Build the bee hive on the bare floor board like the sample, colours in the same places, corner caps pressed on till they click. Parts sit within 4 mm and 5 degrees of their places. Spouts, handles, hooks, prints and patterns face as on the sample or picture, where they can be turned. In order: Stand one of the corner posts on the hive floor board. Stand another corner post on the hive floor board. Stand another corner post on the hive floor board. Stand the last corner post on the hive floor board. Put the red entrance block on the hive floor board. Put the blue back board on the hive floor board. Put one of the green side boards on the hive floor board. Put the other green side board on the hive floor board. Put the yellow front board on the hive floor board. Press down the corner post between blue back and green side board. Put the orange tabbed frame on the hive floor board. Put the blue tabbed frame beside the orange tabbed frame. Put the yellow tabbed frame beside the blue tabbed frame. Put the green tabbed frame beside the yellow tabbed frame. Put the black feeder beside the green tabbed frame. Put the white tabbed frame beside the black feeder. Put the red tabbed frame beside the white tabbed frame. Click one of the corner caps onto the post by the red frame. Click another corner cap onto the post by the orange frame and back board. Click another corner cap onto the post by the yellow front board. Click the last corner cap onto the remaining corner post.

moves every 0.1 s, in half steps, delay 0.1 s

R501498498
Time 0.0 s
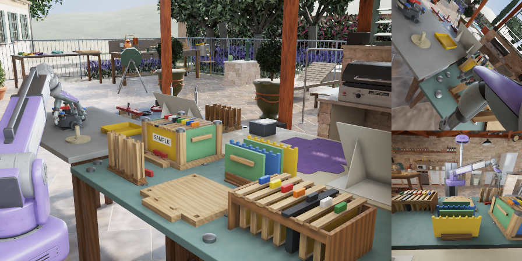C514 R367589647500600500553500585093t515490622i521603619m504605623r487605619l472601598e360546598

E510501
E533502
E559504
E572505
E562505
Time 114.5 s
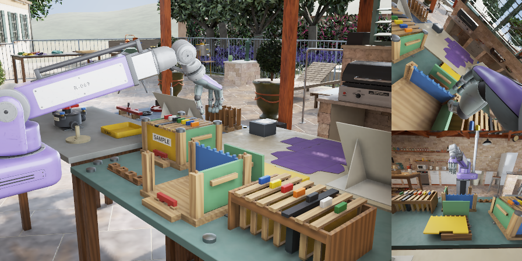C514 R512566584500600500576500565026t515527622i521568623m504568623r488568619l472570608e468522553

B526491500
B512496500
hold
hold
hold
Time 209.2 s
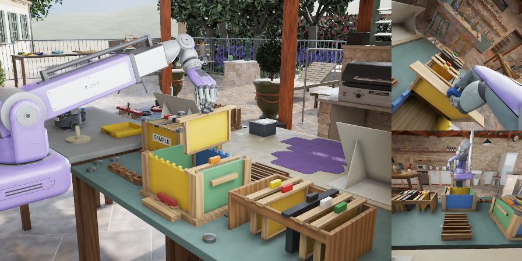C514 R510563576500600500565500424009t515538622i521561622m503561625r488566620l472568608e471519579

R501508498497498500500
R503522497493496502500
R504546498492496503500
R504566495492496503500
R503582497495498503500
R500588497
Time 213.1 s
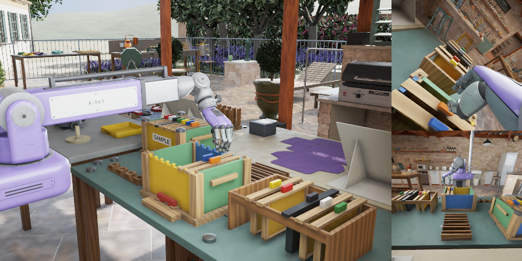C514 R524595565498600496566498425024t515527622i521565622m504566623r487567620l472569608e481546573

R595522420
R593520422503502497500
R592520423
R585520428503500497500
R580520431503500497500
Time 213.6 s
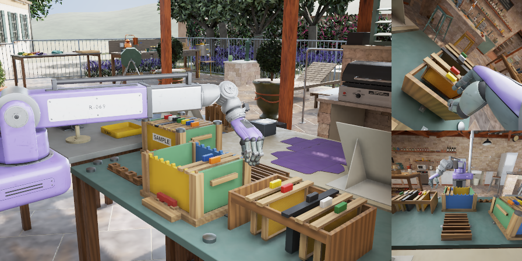C514 R547600546499600498566499425023t516528622i521566623m504567623r487567620l472569608e501550557

R565516445
R555512455
R537508469501500498500
R523504480
R509502489
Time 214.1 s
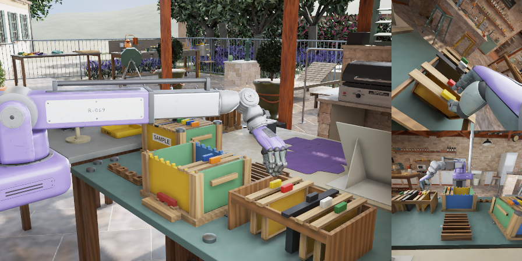C514 R561604535499600500566500425023t516528622i521566623m504567623r487567620l472569608e516553547

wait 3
R498498499
hold
hold
R500512500500502500500
R500526500
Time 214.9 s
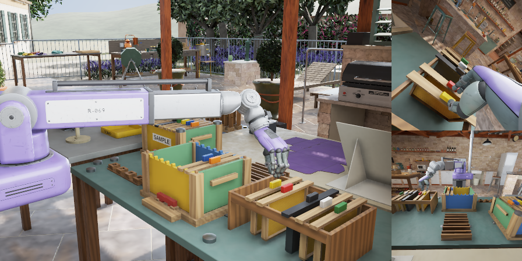C514 R562604534500600500566500425023t516528622i521566623m504567623r487567620l472569608e517553545

R497536500
R497538500
R498532499500502497500
R498526499
R498514499500500500500
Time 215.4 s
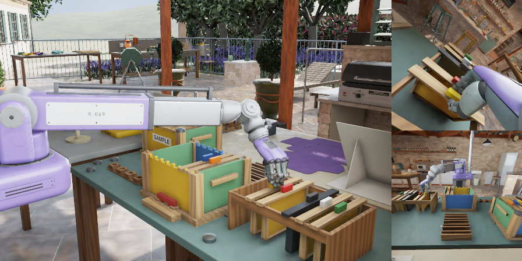C514 R562613535500600500565499424023t516528622i521566623m504567623r487567620l472569608e517560546

hold
hold
hold
Rt500513499i500491498m500495500r500499500l500499500
Ri500490498m500494500
Rt500514498i500490498m500494499
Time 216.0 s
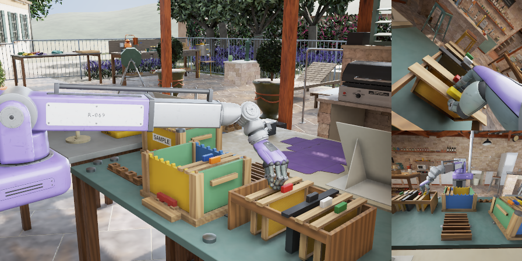C514 R562614535500600500565500424020t516530622i521564623m504566623r487567620l472569608e517562546

Rt501515496i499490497m500493498
Rt501518494m500492497
Rt501520493m500493498
hold
Rt501520493
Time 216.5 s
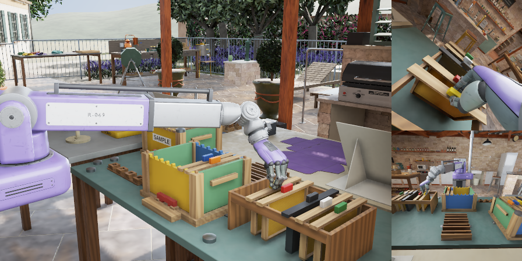C514 R562614535500600500565500424008t515538622i521561622m503562623r488566620l472568608e517562546

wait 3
R500486497
R500470497
R498440499
R498414499
R498392499
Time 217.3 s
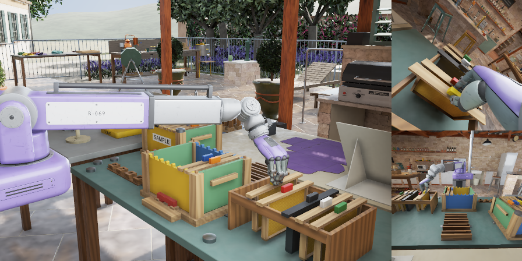C514 R562609535500600500565500424008t515539623i521562622m503562624r488566620l472568608e517557546

R498378499
R497372500
R493374505
R476382519
R456398536
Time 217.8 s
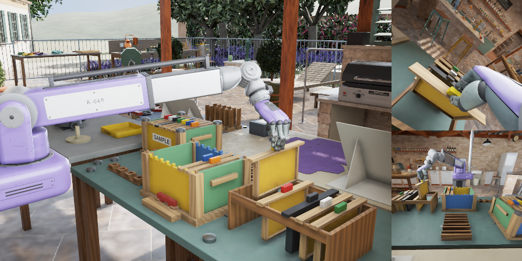C514 R561580535500600500565500424008t515539623i521562622m503562624r488566620l472568608e517533546

R431426556
R415456569
R405476577
R404484578
R403486580
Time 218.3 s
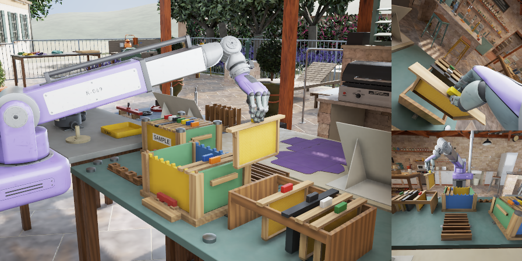C514 R545564548500600500565499424008t515539623i521562622m503562624r488566620l472568608e502520557

R401488581
R403488580
R403488580
R406490575502500501500
R413492570
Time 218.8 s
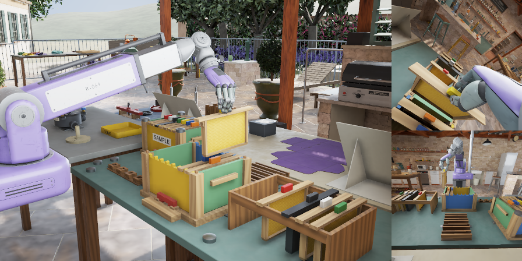C514 R522561568501600499565499424008t515539623i521562622m503562624r488566620l472568608e481517573

R428498557
R441506547
R464514530
R481516516
R493510505
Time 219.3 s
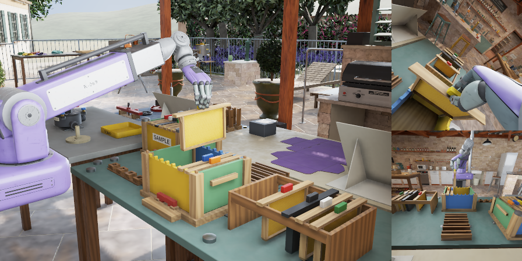C514 R506561582501600500565499424008t515539623i521562622m503562624r488566620l472568608e467518583

hold
hold
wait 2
R500510497500500503500
R500526497
R500548497499500504500
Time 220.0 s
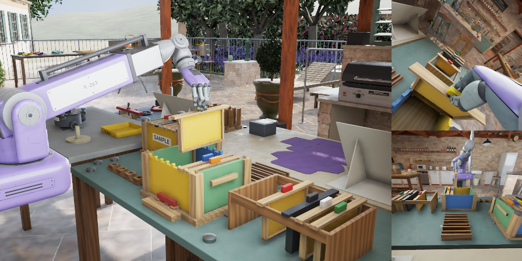C514 R505563582500600500565500424008t515539623i521562622m503562624r488566620l472568608e466519584

R500568497499500504500
R500582497
R500592497
R500594497
R500592497
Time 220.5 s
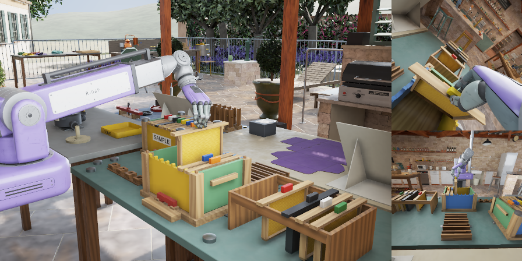C514 R505580582497600499565501424008t515539623i521562622m503562624r488566620l472568608e467533584

R500578497
R498566499
R498550499
R498538499
R500528497
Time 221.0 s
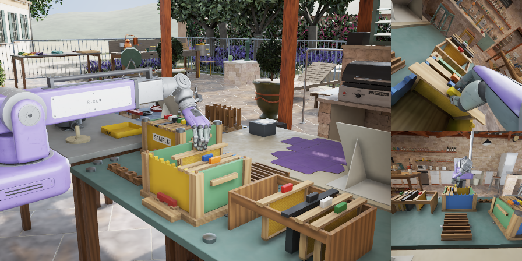C514 R505599582497600499565501424008t515539623i521562622m503562624r488566620l472568608e467549584

R500528497
R500524497
R500518497
R498510499
hold
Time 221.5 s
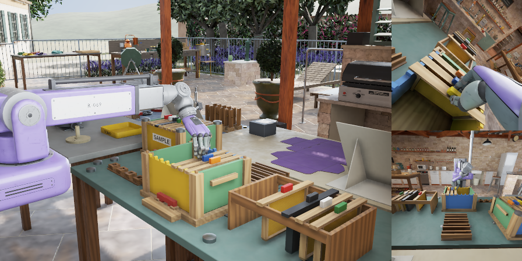C514 R505606582497600499565501424008t515539623i521562622m503562624r488566620l472568608e467554584

Rt503518493m500495499
Rt504518493m500495498
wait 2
R500502497t503487500i500499500m500500501
Rt506487501i500499500
Rt507486501i500499500
Rt500485500m500501500
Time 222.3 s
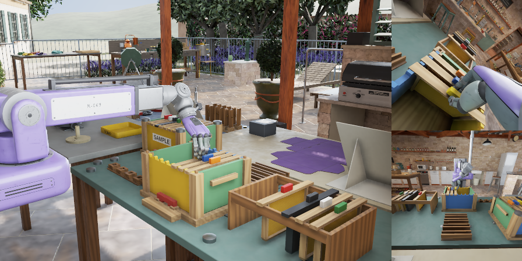C514 R505606582497600499565501424015t518532623i521563623m503562624r488566620l472568608e467554584

Rt495491500
Rt494496500
hold
hold
hold
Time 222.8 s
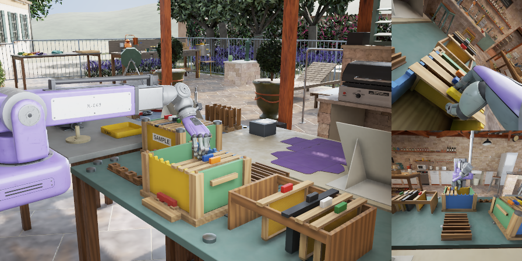C514 R505606582497600499565501424027t515520624i521563623m503562624r488566620l472568608e467555584

R501492496i500499500
R504476495i500499500m500499500
R505446494t500499500i500501500m500501500r500501500l500501500
R510426488t500500499i500505500m500503499r500502500l500502500
R535440462t500502499m500505499r500501500l500501500
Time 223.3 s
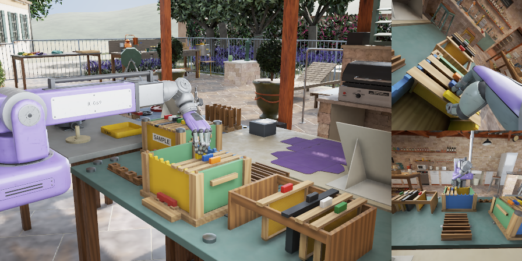C514 R505599582497600499565501424028t515520624i521563623m503562624r487566620l472568608e467551584

R566470433t500505499i500503500
R586496415t500507499m501502500
R591504412500500497500t500506499
R588510412
R590510411t500502500
